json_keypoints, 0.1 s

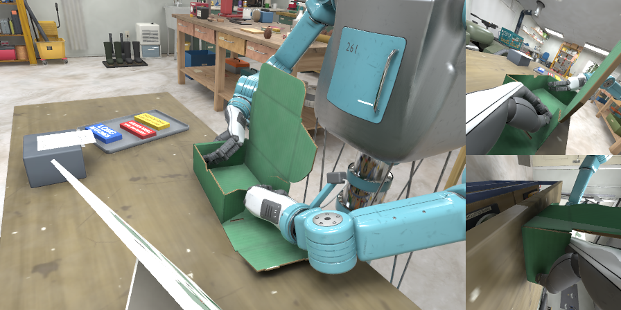R 482 -59 32, 79 1 -61, 4 100 7, 3, tips 13 39 122, 22 57 124, 4 59 125. L 411 123 34, -55 -75 -38, -81 59 0, 0, tips 13 -46 122, 21 -51 125, 4 -50 125. Base. Camera 714 600 404, -36 -81 -46, -92 38 6
{"right": {"points": [387.5, -59.8, 105.8, 481.7, -70.7, 31.3, 482.7, -47.3, 32.9], "thumb": [12.5, 39.4, 122.0], "index": [21.6, 57.1, 123.5], "middle": [4.1, 58.6, 125.4]}, "left": {"points": [476.7, 212.7, 79.2, 403.0, 128.9, 33.9, 419.1, 117.1, 33.9], "thumb": [13.1, -46.4, 122.3], "index": [20.6, -50.7, 125.3], "middle": [4.1, -50.1, 124.7]}, "base": [0.0, 0.0, 0.000]}

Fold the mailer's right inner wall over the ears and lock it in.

{"right": {"points": [386.2, -59.7, 94.7, 480.6, -70.9, 20.7, 481.6, -51.0, 21.7], "thumb": [19.0, 63.4, 110.8], "index": [20.0, 44.3, 117.9], "middle": [4.2, 46.1, 119.3]}, "left": {"points": [478.1, 237.4, 79.2, 416.1, 144.4, 33.9, 438.5, 132.8, 33.9], "thumb": [15.1, -33.4, 124.3], "index": [21.6, -61.7, 126.3], "middle": [4.1, -62.1, 125.7]}}
